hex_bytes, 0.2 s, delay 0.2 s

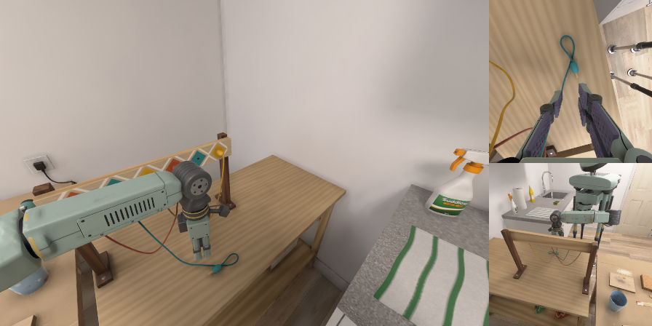R -126 485 326, -3 100 -1, 33 0 -94, 28. Base. Camera 1360, 0 51 86, 100 0 0

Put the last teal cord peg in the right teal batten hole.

8A08388C57F08006D5C4D800800800
